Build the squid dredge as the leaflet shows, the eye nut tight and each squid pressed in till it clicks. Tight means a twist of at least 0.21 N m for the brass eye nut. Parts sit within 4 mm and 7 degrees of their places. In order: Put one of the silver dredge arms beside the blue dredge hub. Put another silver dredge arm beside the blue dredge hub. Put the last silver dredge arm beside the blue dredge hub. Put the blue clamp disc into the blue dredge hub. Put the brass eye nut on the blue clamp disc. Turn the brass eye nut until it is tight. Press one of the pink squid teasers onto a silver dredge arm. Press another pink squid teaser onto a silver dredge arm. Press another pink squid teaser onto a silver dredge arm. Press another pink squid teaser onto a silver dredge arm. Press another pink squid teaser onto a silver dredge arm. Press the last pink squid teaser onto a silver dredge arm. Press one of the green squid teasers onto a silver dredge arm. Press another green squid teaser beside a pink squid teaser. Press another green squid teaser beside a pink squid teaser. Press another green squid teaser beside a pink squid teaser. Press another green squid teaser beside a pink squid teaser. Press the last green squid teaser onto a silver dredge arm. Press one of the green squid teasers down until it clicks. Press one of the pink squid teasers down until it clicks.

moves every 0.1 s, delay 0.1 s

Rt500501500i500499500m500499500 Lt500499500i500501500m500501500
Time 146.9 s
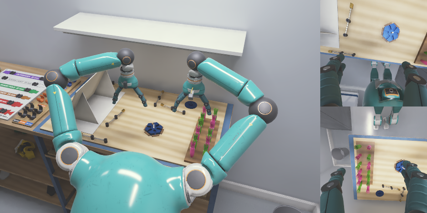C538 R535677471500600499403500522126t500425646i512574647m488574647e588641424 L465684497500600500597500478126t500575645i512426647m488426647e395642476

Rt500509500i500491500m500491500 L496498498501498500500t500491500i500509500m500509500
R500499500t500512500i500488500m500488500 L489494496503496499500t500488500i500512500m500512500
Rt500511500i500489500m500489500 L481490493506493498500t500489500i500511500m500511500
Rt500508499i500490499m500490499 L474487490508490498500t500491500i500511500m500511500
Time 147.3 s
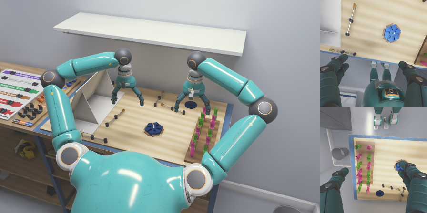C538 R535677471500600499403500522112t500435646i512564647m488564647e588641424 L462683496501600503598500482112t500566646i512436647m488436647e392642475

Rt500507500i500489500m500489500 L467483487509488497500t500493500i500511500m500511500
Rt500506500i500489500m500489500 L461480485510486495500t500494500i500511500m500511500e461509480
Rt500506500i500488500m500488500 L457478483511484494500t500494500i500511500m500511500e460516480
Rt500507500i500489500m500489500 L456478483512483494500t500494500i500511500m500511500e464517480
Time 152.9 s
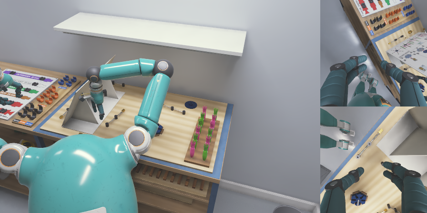C538 R424707501493599509461489591043t500469645i512530647m488530647e504643499 L342664477492591540576480562030t500524646i512477647m488477647e293653423

R480532486500538507500
R482528487499534507500e478503508
R483523490499530506500e479505509
R486517494499523505500
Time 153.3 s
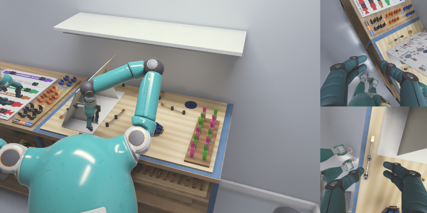C538 R416720495490599513514489598043t500469645i512530647m488530647e494643502 L342664477492591540576480562030t500524646i512477647m488477647e293653423

R490512498499517504500
R495506499499510502500
hold
hold
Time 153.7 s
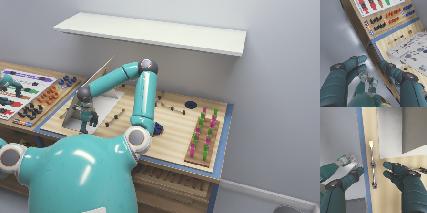C538 R412725494489598514535491593043t500469645i512530647m488530647e487644503 L342664477492591540576480562030t500524646i512477647m488477647e293653423

hold
R502509500501498500500t500505500i500494500m500494500
R503519500501496500500
R503525500
R501526500t500505500i500494500m500494500
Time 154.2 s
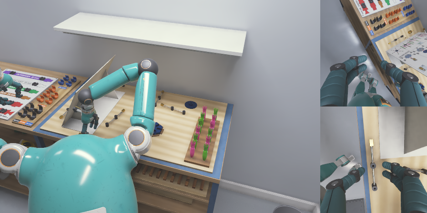C538 R413729494489598515533490594037t500472645i512526647m488526647e487646505 L342664477492591540576480562030t500524646i512477647m488477647e293653423

R500522500t500505500i500494500m500494500
R500515500e494504503
R500507500t500505500i500494500m500494500
Rt500504500i500494500m500494500
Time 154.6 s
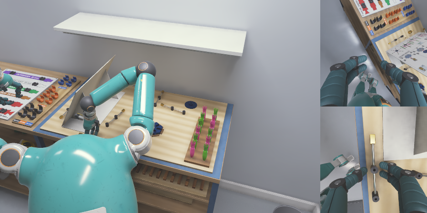C538 R413738494489598514532490594025t500478645i512520647m488520647e484650507 L342664477492591540576480562030t500524646i512477647m488477647e293653423

Rt500504500i500494500m500494500
Rt500505500i500494500m500494500
Ri500494500m500494500
Rt500505500i500494499m500494499
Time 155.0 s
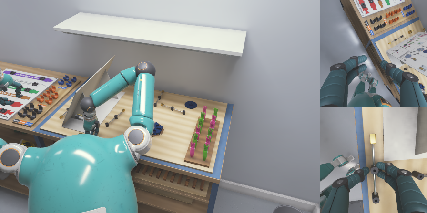C538 R413738494489598514532490594014t500483645i512514647m488514647e484649507 L342664477492591540576480562030t500524646i512477647m488477647e293653423

Rt500501500i500498499m500498499
Rt500509496i500493497m500493497
Rt500518492i500487494m500487494
Rt500523488i500483492m500482492
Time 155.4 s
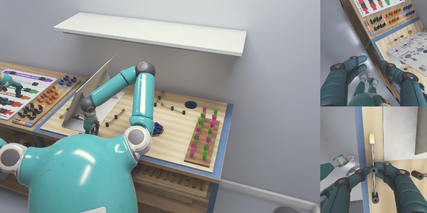C538 R413738494489598514532490594010t500484646i512511647m488511647e484649507 L342664477492591540576480562030t500524646i512477647m488477647e293653423

R500499500
R500490500i500483492m500482491
R502481501500498500500t500520490
R512479506500490498500
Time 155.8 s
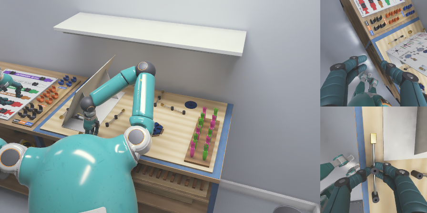C538 R413737494489598514532490594006t500487644i512510646m488510646e485649507 L342664477492591540576480562030t500524646i512477647m488477647e293653423

R524481512499481497500
R535486519499473496500
R543492523499467495500
R546495524498464495500e552516487
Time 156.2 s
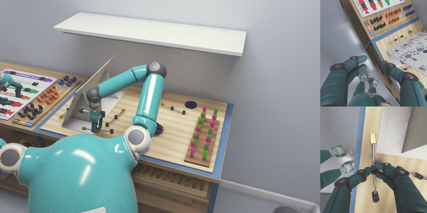C538 R422729499489599511506490599006t500487644i512509646m488510646e500649504 L342664477492591540576479562030t500524646i512477647m488477647e293653423

R545496525498463496500e549514483
R545496525499463497500
R546497525499463498500
R546497525498462498500
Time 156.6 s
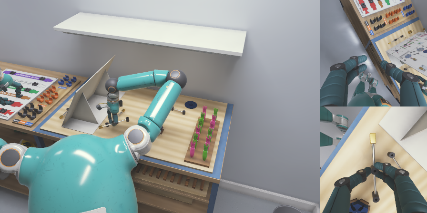C538 R442727510490599503454493588006t500487644i512509646m488510646e521657497 L342664477492591540576479562030t500524646i512477647m488477647e293653423

R546498525498462499500
R545498525498463500500
R545498524498463501500e517508486
R545499524498462501500e513505488
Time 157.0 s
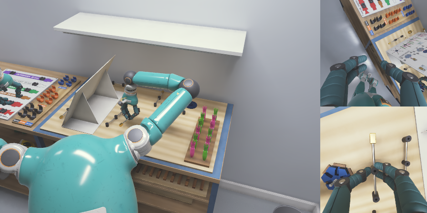C538 R463726521492599494414496551006t500487644i512509646m488510646e534663490 L342664477492591540576479562030t500524646i512477647m488477647e293653423

R544500524498463502500e510505491
R539502522498467503500
R534505519499472503500
R523511514500481501500
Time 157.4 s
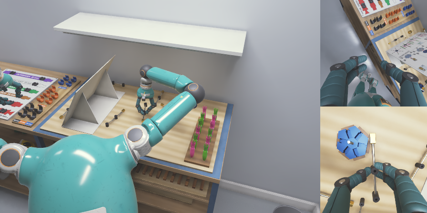C538 R482726531493599486400493500006t500487644i512509646m488510646e539666486 L342664477492591540576479562030t500524646i512477647m488477647e293653423

R512514508500489500500
R504510503500495500500
hold
hold
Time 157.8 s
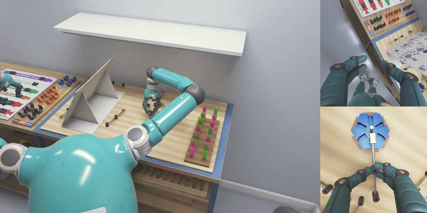C538 R488730535494598484402491481006t500487644i512509646m488510646e539668486 L342664477492591540576480562030t500524646i512477647m488477647e293653423

R500500500
hold
hold
R500504501502500502500
R500508501504500503500
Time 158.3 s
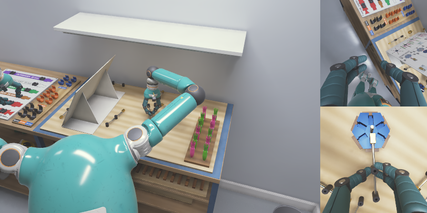C538 R488731535494599484402491481006t500487644i512509646m488510646e539668486 L342664477492591540576480562030t500524646i512477647m488477647e293653423

R500510501503500502500
R500510501
R500509500
R499507500
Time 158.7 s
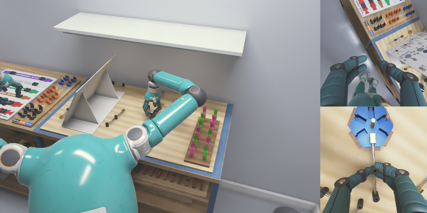C538 R489735535491599487403489480006t500487644i512509646m488510646e541669485 L342664477492591540576480562030t500524646i512477647m488477647e293653423

R500505500
R500505500
R500506500
R500506500
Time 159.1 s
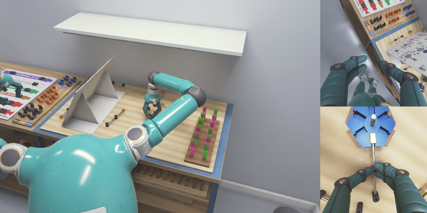C538 R488738535491599487403489480006t500487644i512509646m488510646e541670485 L342664477492591540576480562030t500524646i512477647m488477647e293653423

hold
hold
Rt500515493i500488495m500486494
R500500500t500505498i500496498m500495498
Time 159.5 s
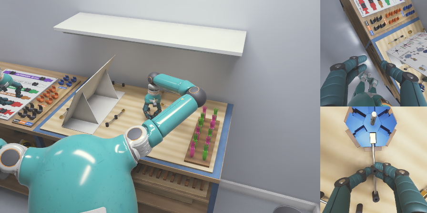C538 R488739535491599487403489480006t500487644i512509646m488510646e541670485 L342664477492591540576480562030t500524646i512477647m488477647e293653423

Rt500499500i500501500m500501500
Rt500498500i500502500m500502500
Rt500497500i500503500m500503500
Rt500496500i500504500m500504500
Rt500495500i500508500m500506500
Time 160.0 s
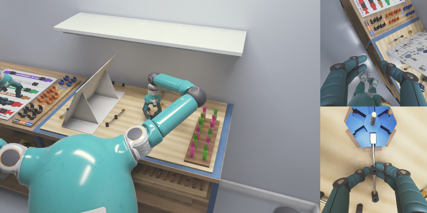C538 R488739535491599487403489480012t500483645i512512646m488514647e541670485 L342664477492591540576480562030t500524646i512477647m488477647e293653423

hold
R500497500t500495501i500508501m500507500
R500488500t500489501i500513501m500512500
R500480501500503500500i500511500
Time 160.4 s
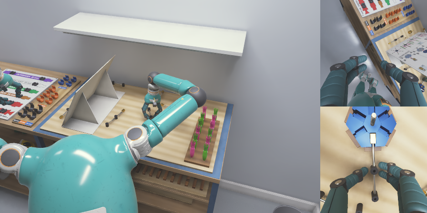C538 R488738535491599487403489480025t500478645i512520647m488520647e541670485 L342664477492591540576480562030t500524646i512477647m488477647e293653423

R501476504500510499500t500493500
R502478509499519497500
R503486514498528496500e493494506
R504493517498534495500e492494507
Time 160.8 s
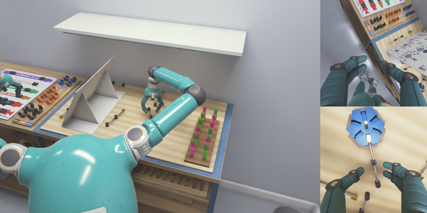C538 R489728538492599488400492501043t500470646i512530646m488529647e540668485 L342664477492591540576480562030t500524646i512477647m488477647e293653423

R504496517498538495500e493497507
R504498517498538495500e493498507
R504498518499538495500e492498508
R504498518499538495500e492498508
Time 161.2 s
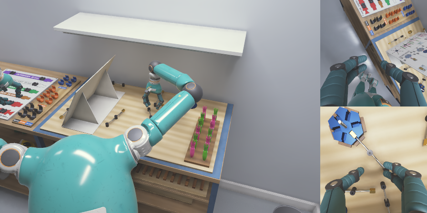C538 R491727546493599490416500554043t500469646i512530646m488529647e537666489 L342664477492591540576480562030t500524646i512477647m488477647e293653423

R505499517499538496500e492498508
R504499517499538496500e492498507
R504499518499539496500e491499508
R504499518500539496500e491499508
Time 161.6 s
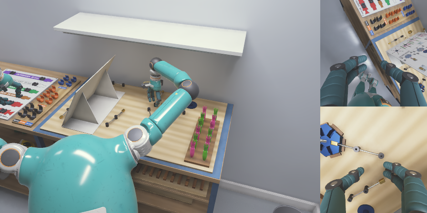C538 R493726553495600492460505591043t500469646i512530646m488529647e533666492 L342664477492591540576480562030t500524646i512477647m488477647e293653423

R504500517500538497500e491498508
R504499517500538497500
R504499518500538497500
R504500518499538497500
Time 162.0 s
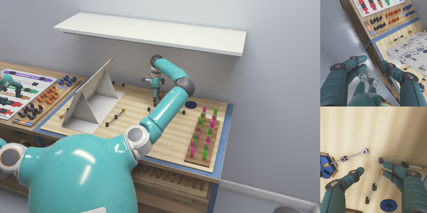C538 R495726561496600494517506598043t500469646i512530646m488529647e528665496 L342664477492591540576480562030t500524646i512477647m488477647e293653423

R504499517500538497500
R504499517500538497500e487498508
R504500517500539498500e486498509
R504499518501539498500e486498509
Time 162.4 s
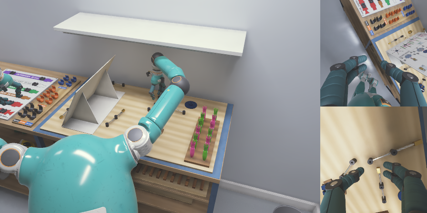C538 R496726569497600495568505573043t500469646i512530646m488529647e523665500 L342664477492591540576480562030t500524646i512477647m488477647e293653423

R505499518501538498500
R504500517501538498500
R504500517500538498500
R504499517501537498500
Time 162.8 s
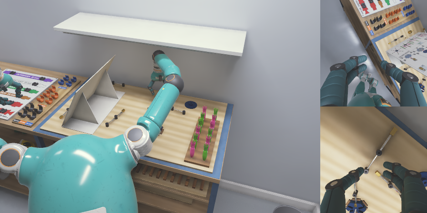C538 R498725577498600498597502523043t500469646i512530646m488529647e517665504 L342664477492591540576480562030t500524646i512477647m488477647e293653423

R503500515501533499500
R503500513501528499500
R503500510501522499500
R502499507501515499500
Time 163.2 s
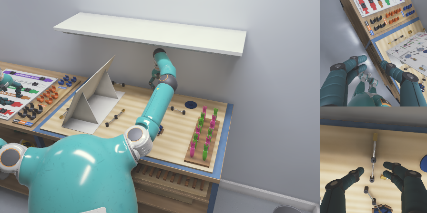C538 R500725583500600499597500476043t500469646i512530646m488529647e510668509 L342664477492591540576480562030t500524646i512477647m488477647e293653423

R501500503500507500500
R500500501
hold
hold
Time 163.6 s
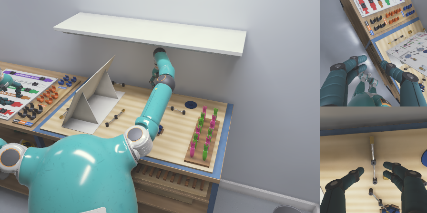C538 R500725584500600500594500466043t500469646i512530646m488529647e507669510 L342664477492591540576480562030t500524646i512477647m488477647e293653423

R498509499500499499500t500502500i500499500m500498500
R497519499501498499500t500505500i500495500m500495500e505500498
R498526499
R499526500t500505500i500495500m500495500
